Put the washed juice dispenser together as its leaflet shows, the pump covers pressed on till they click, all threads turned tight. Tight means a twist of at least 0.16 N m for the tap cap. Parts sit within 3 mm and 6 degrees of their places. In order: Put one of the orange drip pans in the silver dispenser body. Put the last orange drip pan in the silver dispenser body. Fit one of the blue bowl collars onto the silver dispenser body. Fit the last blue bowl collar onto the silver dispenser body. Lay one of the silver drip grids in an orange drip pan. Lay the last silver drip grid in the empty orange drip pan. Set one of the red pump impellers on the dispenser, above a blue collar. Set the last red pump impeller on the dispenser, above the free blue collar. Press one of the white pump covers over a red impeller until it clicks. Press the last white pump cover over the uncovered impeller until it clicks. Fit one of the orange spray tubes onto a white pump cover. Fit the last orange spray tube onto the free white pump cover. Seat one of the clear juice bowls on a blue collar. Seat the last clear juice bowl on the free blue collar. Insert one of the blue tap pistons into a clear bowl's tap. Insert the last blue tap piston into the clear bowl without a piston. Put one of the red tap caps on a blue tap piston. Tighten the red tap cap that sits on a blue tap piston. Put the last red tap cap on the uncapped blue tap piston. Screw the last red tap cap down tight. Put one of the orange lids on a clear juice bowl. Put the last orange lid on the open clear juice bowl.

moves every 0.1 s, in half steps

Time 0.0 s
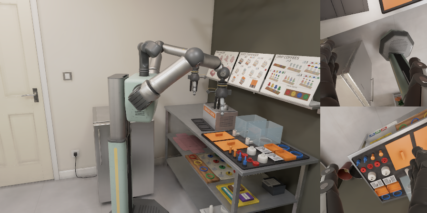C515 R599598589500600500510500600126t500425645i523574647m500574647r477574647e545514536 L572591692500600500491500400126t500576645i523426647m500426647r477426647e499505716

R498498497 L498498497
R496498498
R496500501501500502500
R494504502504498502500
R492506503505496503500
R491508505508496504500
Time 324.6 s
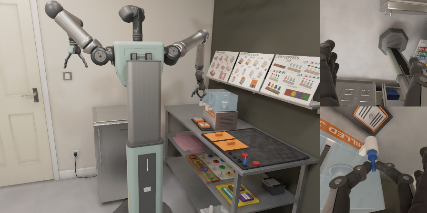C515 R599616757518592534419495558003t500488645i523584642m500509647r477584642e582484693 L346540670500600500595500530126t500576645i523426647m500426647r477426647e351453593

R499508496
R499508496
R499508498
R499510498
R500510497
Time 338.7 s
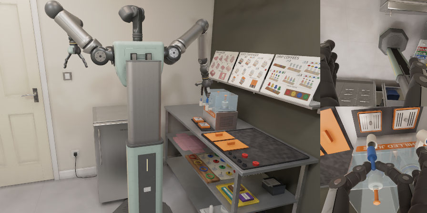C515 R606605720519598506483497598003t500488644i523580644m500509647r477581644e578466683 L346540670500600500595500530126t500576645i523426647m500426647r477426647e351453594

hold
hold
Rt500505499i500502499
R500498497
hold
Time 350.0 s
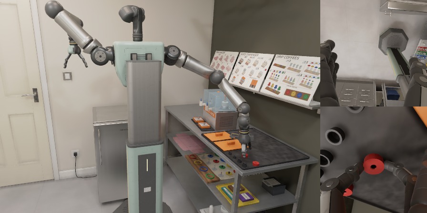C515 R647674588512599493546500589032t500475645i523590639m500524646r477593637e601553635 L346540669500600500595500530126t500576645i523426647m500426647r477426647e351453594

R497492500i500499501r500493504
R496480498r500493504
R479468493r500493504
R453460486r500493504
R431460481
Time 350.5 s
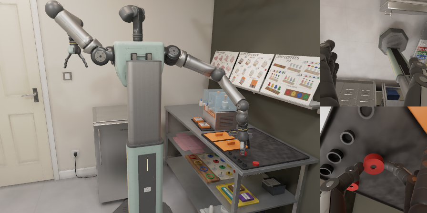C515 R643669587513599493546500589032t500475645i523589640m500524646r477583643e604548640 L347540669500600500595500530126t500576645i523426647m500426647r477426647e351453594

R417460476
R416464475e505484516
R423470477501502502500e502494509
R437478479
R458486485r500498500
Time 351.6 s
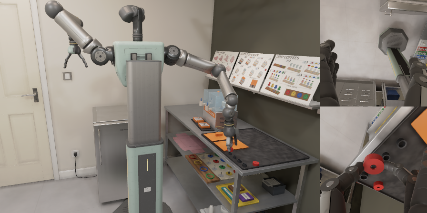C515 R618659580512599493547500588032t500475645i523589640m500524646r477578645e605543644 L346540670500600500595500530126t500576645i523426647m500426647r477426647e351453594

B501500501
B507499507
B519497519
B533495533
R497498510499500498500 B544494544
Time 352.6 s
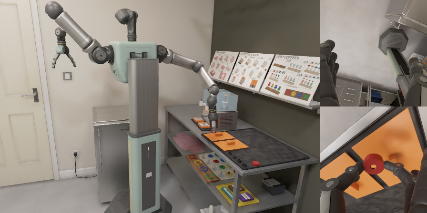C515 R608659661514599497521500598032t500475645i523589640m500524646r477578644e580543714 L322540673500600499583500555126t500576645i523426647m500426647r477426647e348453600

B538495539
R502500493 B527496528
B513498514
hold
hold
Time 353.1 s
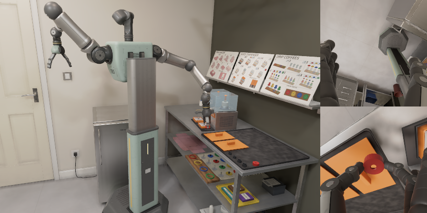C515 R602659680514599498514500599032t500475645i523589640m500524646r477578644e568543735 L316540671500600500579500561126t500576645i523426647m500426647r477426647e347454600

hold
hold
hold
hold
hold
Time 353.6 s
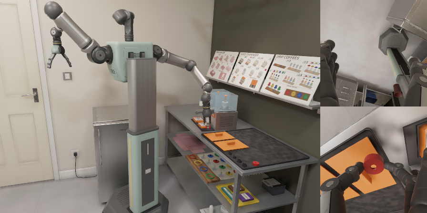C515 R602659680514599498514500599032t500475645i523589640m500524646r477578644e568543735 L316540671500600499579500561126t500576645i523426647m500426647r477426647e347453601

hold
hold
R491486507500494500500
R480470523500488500500
R472450542500480500500
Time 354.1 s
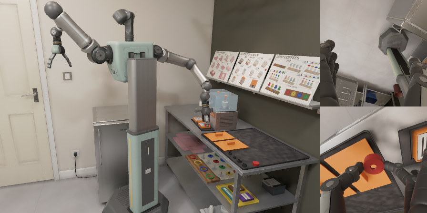C515 R599654683514599499507500600032t500475645i523589640m500524646r477578644e568540738 L317540670500600500579500561126t500576645i523426647m500426647r477426647e347453601

R466434557500472500500
R465428566500468500500
R469426570498468501500
R476430573498468501500
R480432575500468500500
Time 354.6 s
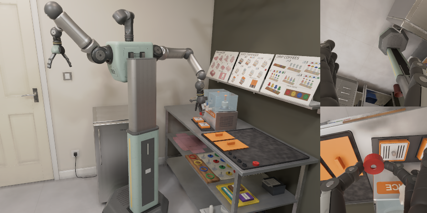C515 R591635702514599502478501597032t500475645i523589640m500524646r477578644e563519753 L316540671500600500579500561126t500576645i523426647m500426647r477426647e347453601

R484432576500468500500
R487434580500468503500
R493438582498468501500
R499446585500468500500
R507454589500468500500
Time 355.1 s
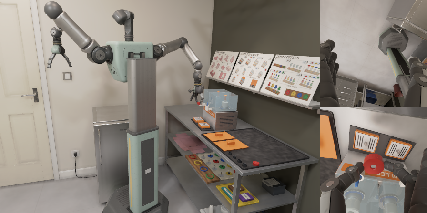C515 R589619725513599506449502586032t500475645i523589640m500524646r477578644e551496763 L316540671500600499579500561126t500576645i523426647m500426647r477426647e347453601

R516460592498468501500
R526466594498470501500
R531474593500474500500
R532482589500482500500
R531488575500492500500
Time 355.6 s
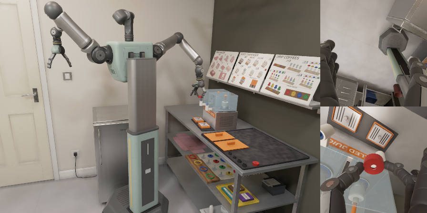C515 R595612749512599507431503573032t500475645i523589640m500524646r477578644e541486767 L316540671500600500579500561126t500576645i523426647m500426647r477426647e347453601

R525492554
R519496536
R508498517
hold
hold
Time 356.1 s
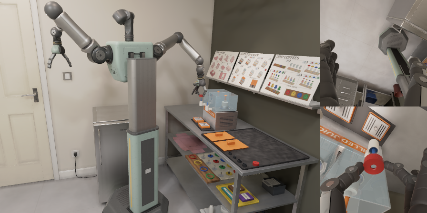C515 R599611758512599508431503572032t500475645i523589640m500524646r477578644e541485767 L316540671500600500579500561126t500576645i523426647m500426647r477426647e347453601

hold
hold
hold
R500506497502500499500
R502512496503500498500
R502514496
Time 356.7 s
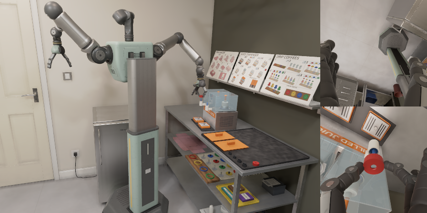C515 R599612758513599509431502572032t500475645i523589640m500524646r477578644e542486767 L316540671500600499579500561126t500576645i523426647m500426647r477426647e347453601

R500512497
R500508497
hold
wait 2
R499500498
R499504498499500498500
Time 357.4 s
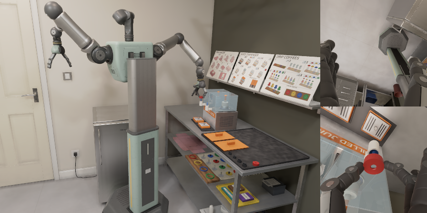C515 R600614758513599509431502572032t500475645i523589640m500524646r477578644e543487767 L316540671500600499579500561126t500576645i523426647m500426647r477426647e347453601

R500508497
R500510497
R500510497
R500510497
R499510498
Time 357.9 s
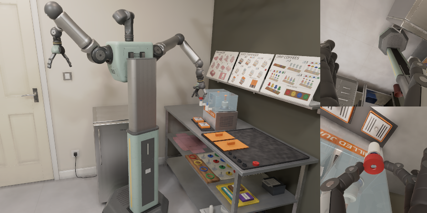C515 R600617758513599508431503572032t500475645i523589640m500524646r477578644e544489767 L316540671500600499579500561126t500576645i523426647m500426647r477426647e347453601

R499510498
R500508497
R500508497
R500510497t500512496m500485496r500500501
R499510496
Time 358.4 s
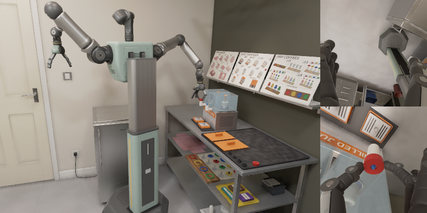C515 R600620758513599508431503572032t500475645i523589640m500524646r477578645e545490766 L316540671500600500579500561126t500576645i523426647m500426647r477426647e347453601

R499510496
R499510498
Re498506504
hold
hold
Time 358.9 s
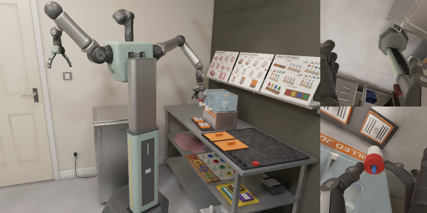C515 R600623758513599508431503572032t500475645i523589640m500525647r477578645e545492767 L316540671500600500579500561126t500576645i523426647m500426647r477426647e347453601

R500500497500514500500
R500500497500528500500
R500500497500532500500
R500500497500532500500
R500500497499534498500
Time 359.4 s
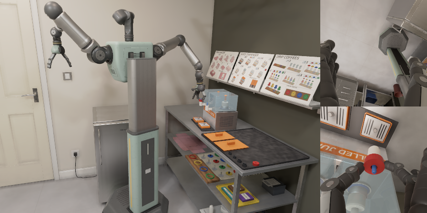C515 R599623758515599505448503586032t500475644i523589640m500525646r477578645e545491766 L316540671500600500579500561126t500576645i523426647m500426647r477426647e347453601

R500500497499534498500
R500500497500532500500
R500500497500532500500
R502500499500534500500
R502500499500530500500e497500502
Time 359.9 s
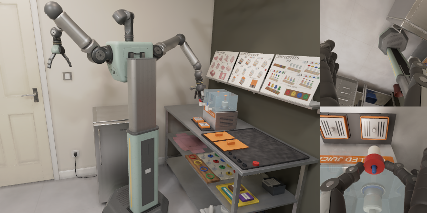C515 R599623758516599501478503597032t500475644i523589640m500525646r477578645e546489765 L316540671500600499579500561126t500576645i523426647m500426647r477426647e347453601

R500500497500518500500
hold
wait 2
Rt500508498m500487497
Rt500503499m500496499
R502500499497492500500t500499500m500501500
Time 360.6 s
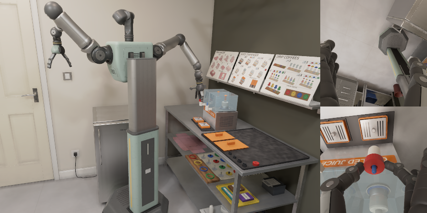C515 R599623758516599499486503599032t500475645i523589640m500525647r477578645e545489765 L316540671500600500579500561126t500576645i523426647m500426647r477426647e347453601

R502500499497484502500
R502500499497476502500t500499500
R500498497495468504500t500499500m500501500
R500498497495464504500t500497500m500503500
R500500497495464504500t500492500i500504497m500507500r500508496
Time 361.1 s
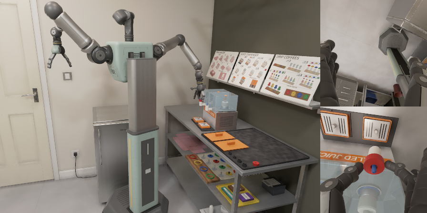C515 R600623758514599499465506594036t500473645i523589640m500527647r477578645e545490766 L316540671500600500579500561126t500576645i523426647m500426647r477426647e347453601

R499498496497464505500t500488500i500507495m500510500r500514492
R496498495497464505500t500487500i500507495m500511500r500517489
R495498491497464502500t500488500i500508494m500511500r500516489
R491498489498464504500t500488500m500511500r500512491
R487498487498464504500t500488500i500505496m500512500r500508494
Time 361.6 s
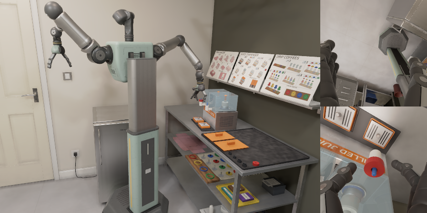C515 R599623757510599499435507576063t500459645i523597634m500540647r477596634e545491767 L316540671500600499579500561126t500576645i523426647m500426647r477426647e347453601

R485500484498464504500t500487500i500504496m500512500r500504496e493510511
R484500482498464504500t500487500i500504497m500512500e493510511
R482500481498464504500t500489500m500509500
R482500481498464504500r500502498
R484500480498464504500r500502498
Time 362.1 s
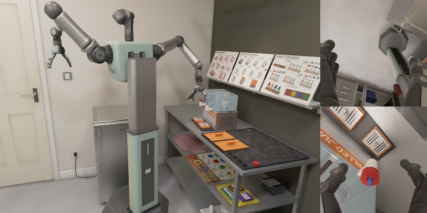C515 R594623753506600500411506546096t500442645i523602630m500557647r477598633e543493769 L316540671500600499579500561126t500576645i523426647m500426647r477426647e347453601

R482500481498464504500
R482498481498464504500
R482498484500464503500r500502498
R484500482500464503500
R488500484499464506500
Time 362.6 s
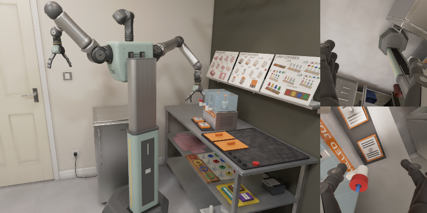C515 R589623749503600500401503512098t500441645i523602630m500557647r477596635e543494770 L316540671500600500579500561126t500576645i523426647m500426647r477426647e347453601

R490500487499464506500
R494500489501464504500
R495498494501466504500
R499498496501478502500
hold
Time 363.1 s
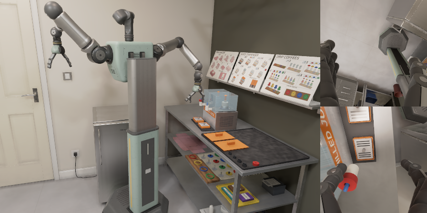C515 R587624747500600500401500483099t500441645i523602630m500557647r477596635e543495770 L316540671500600500579500561126t500576645i523426647m500426647r477426647e347453601

hold
hold
R481500508
R464500519e474486516
R467498529
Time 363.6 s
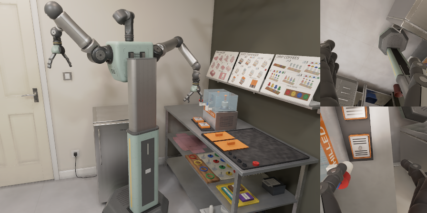C515 R583624750500600500402500483099t500441645i523602630m500557647r477596635e541494771 L316540670500600500579500561126t500576645i523426647m500426647r477426647e347453601

R478498533
R490498542
R502500544t500496499
R516502536t500495499
R528502532t500493499
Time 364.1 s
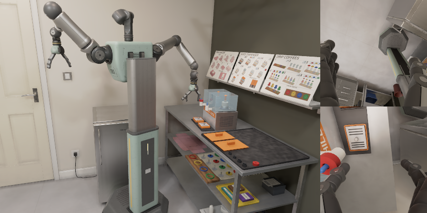C515 R580624758500600500401500483093t500446646i523602629m500557647r477596635e538492772 L315540670500600500579500561126t500576645i523426647m500426647r477426647e347453601

R539500517t500491499
R544500504t500489499
R540500489t500490498
R534500478
R526498469
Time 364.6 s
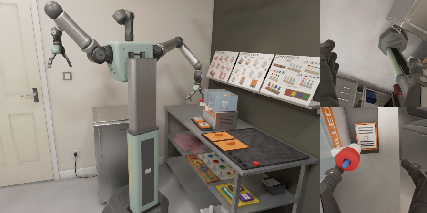C515 R590624759499600500402500482104t500436644i523602629m500557647r477596635e542494771 L317540671500600500579500561126t500576645i523426647m500426647r477426647e347453601

R514498466
R501498466t500500499
R490498467t500502501
R480498472t500505501
R473498478t500506502
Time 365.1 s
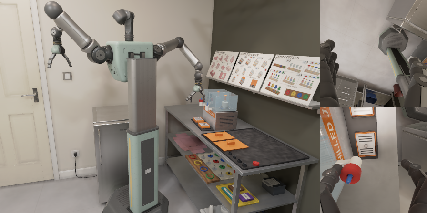C515 R589624751500600500402500482107t500433643i523602629m500557647r477596635e543495770 L316540671500600499579500561126t500576645i523426647m500426647r477426647e347453601

R464500487t500508502e483496511
R463500501t500510502
R464498516t500510502
R470498529t500510502
R482500542t500508501
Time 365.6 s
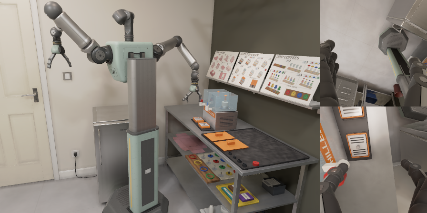C515 R580624752500600500401500484094t500445646i523602629m500557647r477596635e539493772 L316540670500600500579500561126t500576645i523426647m500426647r477426647e347453601

R497502548
R515502539t500498500
R525500529t500496500
R534500517500498500500t500493500
R539500505t500491499
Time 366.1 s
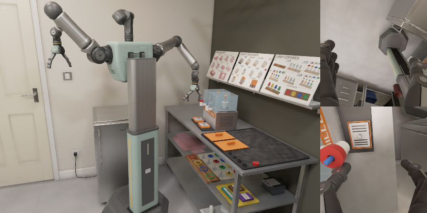C515 R583624761500600500402500482091t500448646i523602629m500557647r477596635e539493772 L316540671500600499579500561126t500576645i523426647m500426647r477426647e347453601

R538500490t500490498
R535498480t500490498
R529498466t500491498
R516498459t500494499
R502498460t500498499
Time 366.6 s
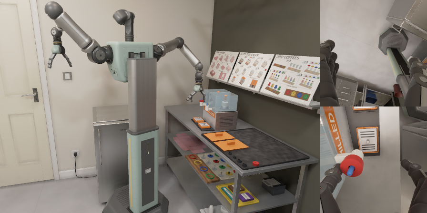C515 R591625757499600500402499481104t500436644i523602629m500557647r477596635e543496770 L317540671500600499579501561126t500576645i523426647m500426647r477426647e347453601

R489498463
R478498469t500503500
R471498480t500504501
R467498493t500506501
R464500503t500507502e482492512
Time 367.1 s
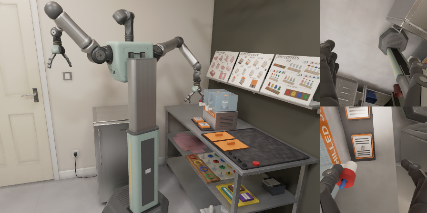C515 R585625750500600499401500483106t500434643i523602629m500557647r477596635e542494770 L316540671500600499579500561126t500576645i523426647m500426647r477426647e347453601

R467500516t500509502
R472498530t500509502
R482500542t500508502
R494502551
R512502547
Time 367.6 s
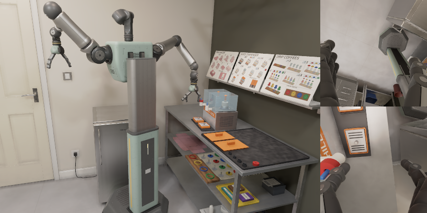C515 R580625757500600500401500484093t500447646i523602629m500557647r477596635e538492772 L316540670500600500579500561126t500576645i523426647m500426647r477426647e347453601

R526502536t500497500
R535500518t500495499
R541500503t500493499
R540500489t500492498
R535498480t500491498
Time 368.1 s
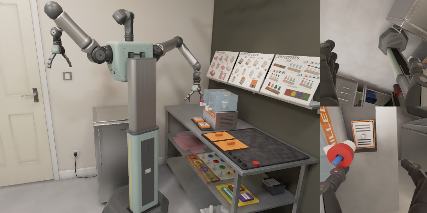C515 R587625762499600501402499481094t500445646i523602629m500557647r477596635e541494771 L316540671500600500579500561126t500576645i523426647m500426647r477426647e347453601

R528498468t500492498
R519498459t500494499
R503496459
R489496460t500501500
R478498469t500503501
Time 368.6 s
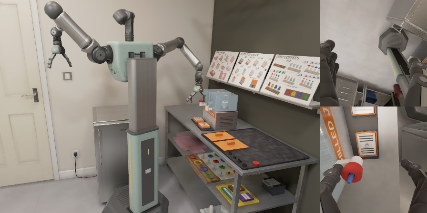C515 R590625753500600500402500482105t500434644i523602629m500557647r477596635e544496769 L317540670500600500579500561126t500576645i523426647m500426647r477426647e347453601

R474498480t500505501
R480500491t500506501e491500507
Rt500508502
Rt500508502
Rt500508502
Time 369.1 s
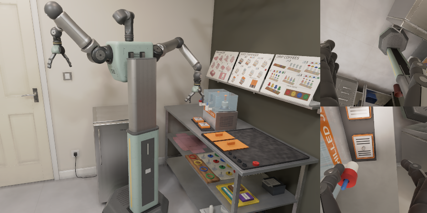C515 R587625750500600500401500483102t500437644i523602629m500557647r477596635e542496770 L316540671500600499579500561126t500576645i523426647m500426647r477426647e347453601

Rt500508501
Rt500508501
hold
Rt500507501
Rt500506501
